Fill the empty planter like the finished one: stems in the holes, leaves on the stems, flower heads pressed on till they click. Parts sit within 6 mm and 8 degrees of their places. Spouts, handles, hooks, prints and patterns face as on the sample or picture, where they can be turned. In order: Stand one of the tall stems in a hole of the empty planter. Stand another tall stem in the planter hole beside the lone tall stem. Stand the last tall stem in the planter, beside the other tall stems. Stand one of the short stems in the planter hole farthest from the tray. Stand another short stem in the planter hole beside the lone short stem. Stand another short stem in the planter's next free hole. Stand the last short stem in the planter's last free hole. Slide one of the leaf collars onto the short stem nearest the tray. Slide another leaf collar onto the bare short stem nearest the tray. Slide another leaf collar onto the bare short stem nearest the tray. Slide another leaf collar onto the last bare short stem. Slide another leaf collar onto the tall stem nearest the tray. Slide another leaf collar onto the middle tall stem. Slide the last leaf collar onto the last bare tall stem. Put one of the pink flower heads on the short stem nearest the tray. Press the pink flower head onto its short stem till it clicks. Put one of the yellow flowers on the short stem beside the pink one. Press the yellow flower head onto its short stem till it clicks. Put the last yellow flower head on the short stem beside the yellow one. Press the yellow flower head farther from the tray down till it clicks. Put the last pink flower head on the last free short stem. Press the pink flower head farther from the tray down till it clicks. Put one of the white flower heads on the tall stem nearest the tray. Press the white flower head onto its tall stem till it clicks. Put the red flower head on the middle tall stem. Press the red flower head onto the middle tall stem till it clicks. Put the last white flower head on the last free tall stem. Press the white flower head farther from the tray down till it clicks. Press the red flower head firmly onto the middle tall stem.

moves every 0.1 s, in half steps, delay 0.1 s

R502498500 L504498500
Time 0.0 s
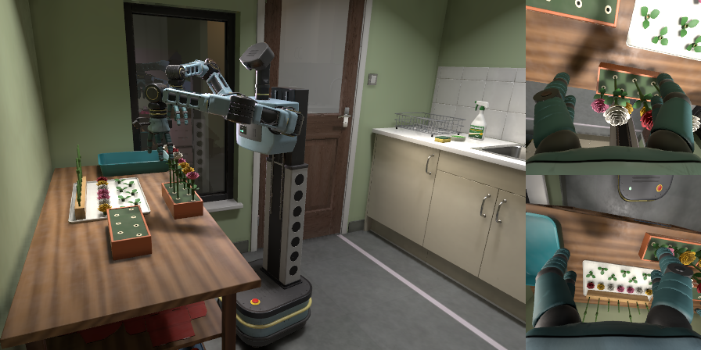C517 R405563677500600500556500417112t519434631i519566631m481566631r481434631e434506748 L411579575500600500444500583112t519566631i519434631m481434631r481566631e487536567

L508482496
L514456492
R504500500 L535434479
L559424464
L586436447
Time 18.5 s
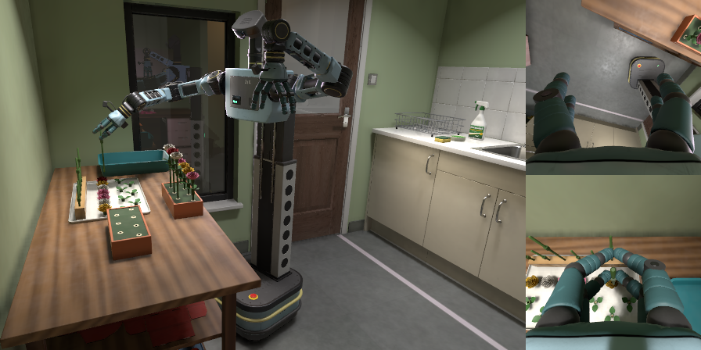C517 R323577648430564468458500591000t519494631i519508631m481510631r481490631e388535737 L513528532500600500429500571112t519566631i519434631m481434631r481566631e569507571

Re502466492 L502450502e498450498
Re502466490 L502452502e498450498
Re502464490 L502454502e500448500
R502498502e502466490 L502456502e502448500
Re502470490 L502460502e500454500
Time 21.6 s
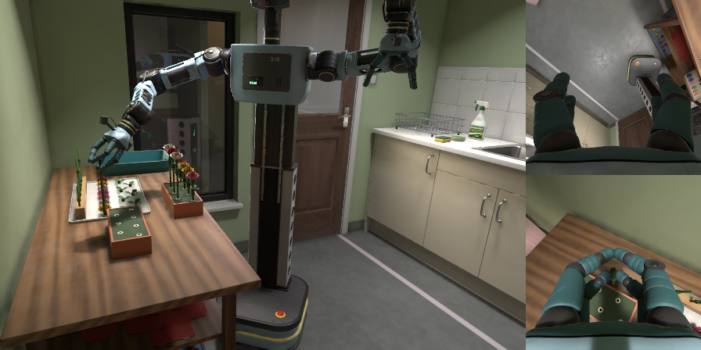C517 R375577526455564438419499558000t519494631i519508631m481510631r481490631e390520635 L597507518500600500404500527112t519566631i519434631m481434631r481566631e626485581

hold
hold
hold
hold
hold
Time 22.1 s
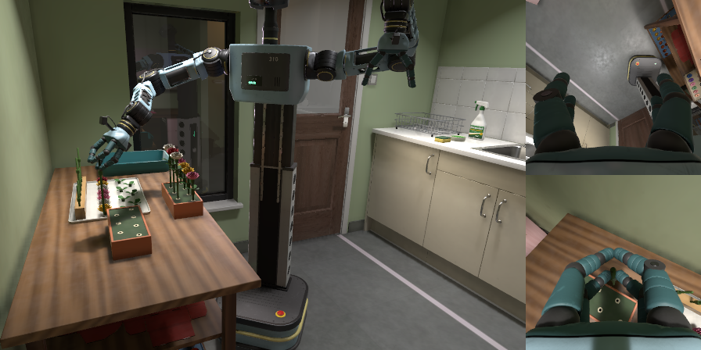C517 R374577527455564438419500558000t519494631i519508631m481510631r481490631e390520635 L596506519500600500404500527112t519566631i519434631m481434631r481566631e626485581

hold
hold
hold
hold
hold
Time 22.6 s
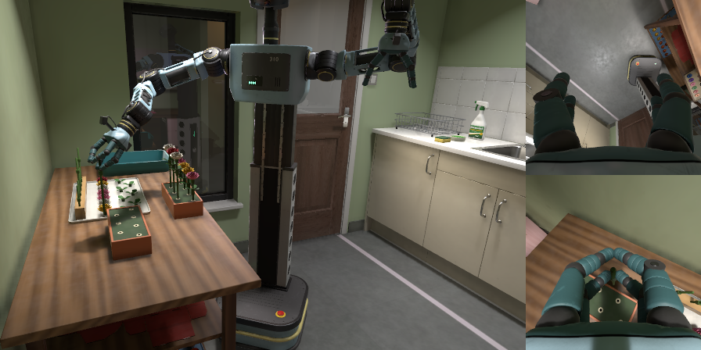C517 R374577527455564438419500558000t519494631i519508631m481510631r481490631e390520635 L596506519500600500404500527112t519566631i519434631m481434631r481566631e626485581

hold
hold
hold
Re506518502
Re514536508
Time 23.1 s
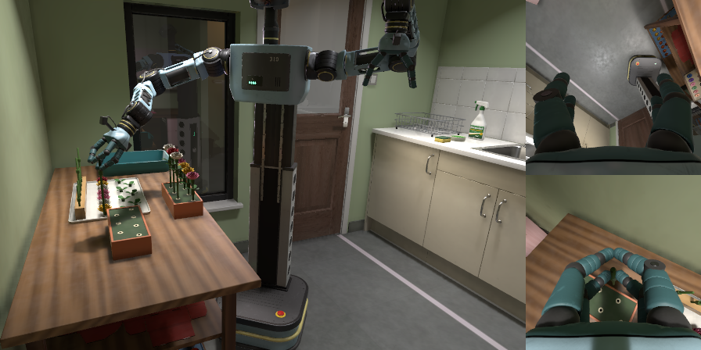C517 R374577527455564438419500558000t519494631i519508631m481510631r481490631e390520635 L596506519500600500404500527112t519566631i519434631m481434631r481566631e626485581

R502500502e522552511
Re530562513
Re536568511
Re544572509
Re552574506
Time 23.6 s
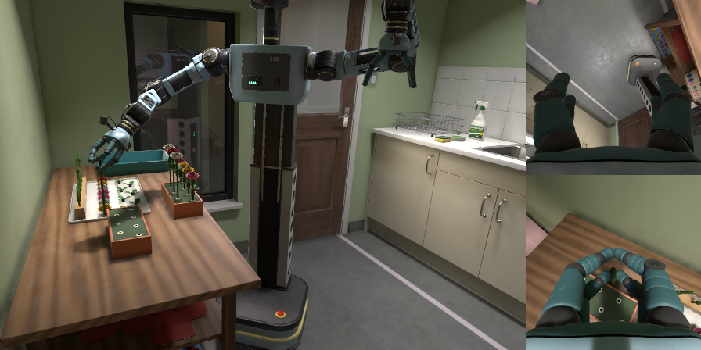C517 R375577527456564438419500558000t519494631i519508631m481510631r481490631e394530637 L596506519500600500404500527112t519566631i519434631m481434631r481566631e626485581

Re560576500
Re564574496
R498500504e550552494
Re528528495
hold
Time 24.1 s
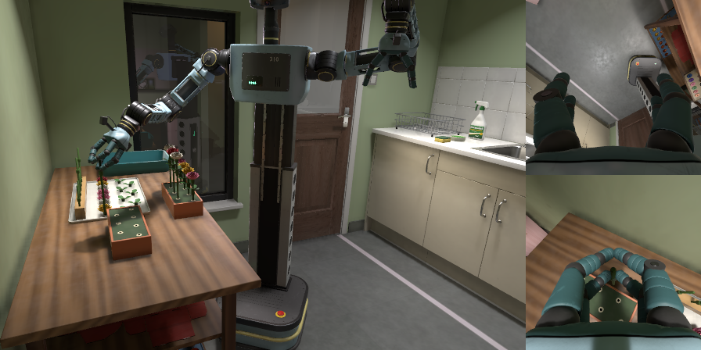C517 R374577527456565438419500558000t519494631i519508631m481510631r481490631e406545638 L596506519500600500404500527112t519566631i519434631m481434631r481566631e626485581

hold
hold
R500498502
hold
R502498500
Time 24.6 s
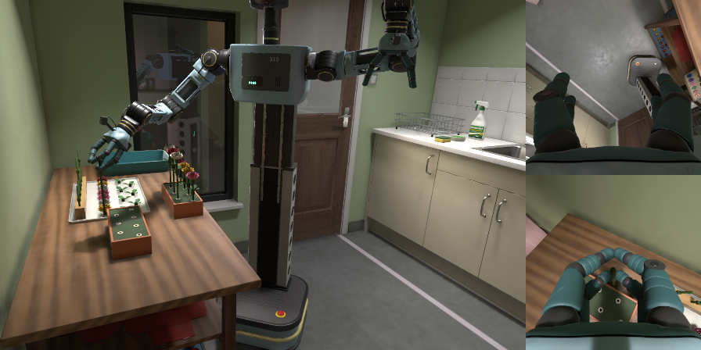C517 R374577527455564438419500558000t519494631i519508631m481510631r481490631e407546638 L596506519500600500404500527112t519566631i519434631m481434631r481566631e626485581

R516498486500502500500
R537500465500504500500
R560500444500508500500
R576502428500512500500
R582506424500514500500
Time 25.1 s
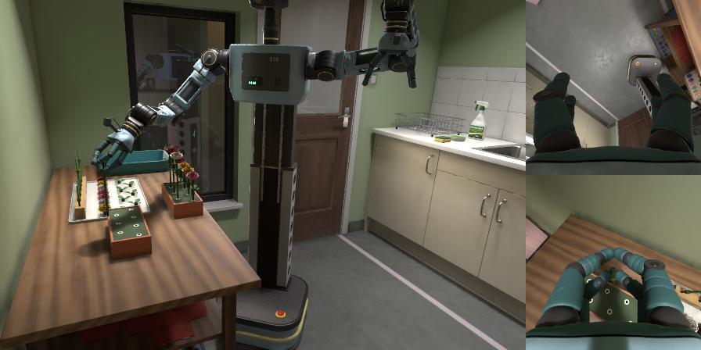C517 R381577520453564439421500561000t519494631i519508631m481510631r481490631e410548632 L596506519500600500404500527112t519566631i519434631m481434631r481566631e626485581

R578510426498514500500
R562516444e546498433
R541522463498506500500
R520520485500502500500
hold
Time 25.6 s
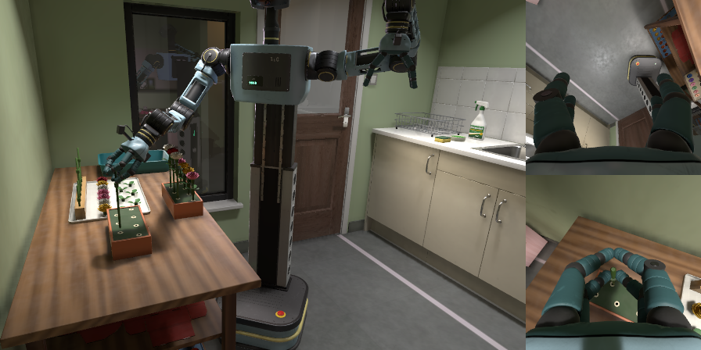C517 R395580507448564443426500567000t519494631i519508631m481510631r481490631e422550616 L596507519500600500404500527112t519566631i519434631m481434631r481566631e626485581

hold
hold
hold
hold
hold
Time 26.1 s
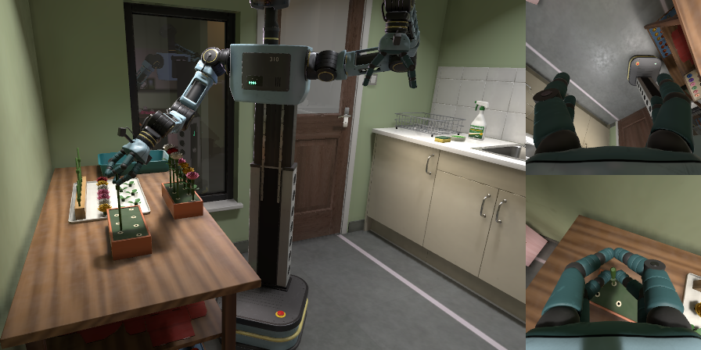C517 R395581507449564443426500567000t519494631i519508631m481510631r481490631e423550615 L596506519500600500404500527112t519566631i519434631m481434631r481566631e626485581

hold
hold
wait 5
R498502502
R496506500
R494510500
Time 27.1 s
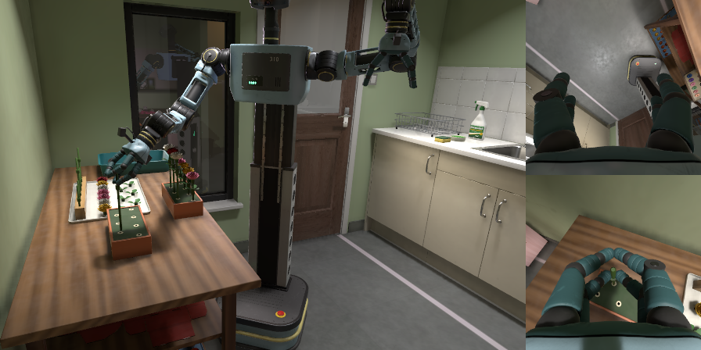C517 R395582507449564443426500567000t519494631i519508631m481510631r481490631e423550615 L596506519500600500404500527112t519566631i519434631m481434631r481566631e626485581

R496512500
R496514502
R498516502
R498524504
R500532504
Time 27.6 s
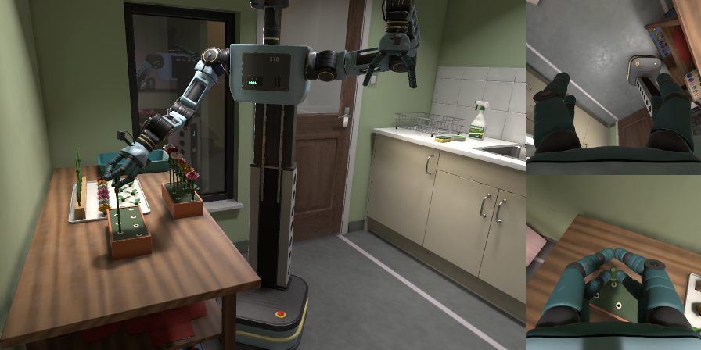C517 R395584506449564443426500567000t519494631i519508631m481510631r481490631e424550615 L596506519500600500404500527112t519566631i519434631m481434631r481566631e626485581

R500538504
R498540502
R496540502
R496536502
R498520504
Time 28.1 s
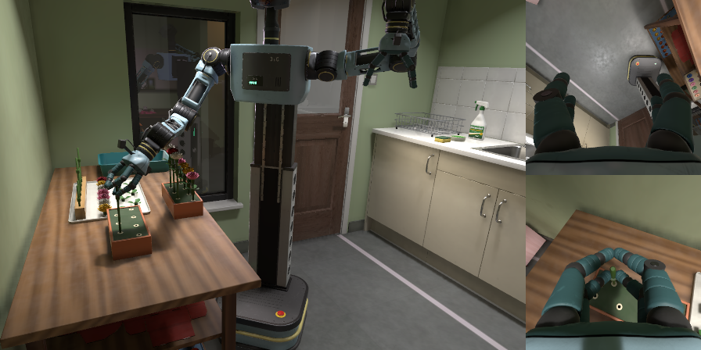C517 R395591506449564443426500567000t519494631i519508631m481510631r481490631e425550614 L596506519500600500404500527112t519566631i519434631m481434631r481566631e626485581

R500504504
hold
hold
R498498502
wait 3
Rt500498500i500501499m500499499r500501499
Rt500492500i500507500m500505500r500495500
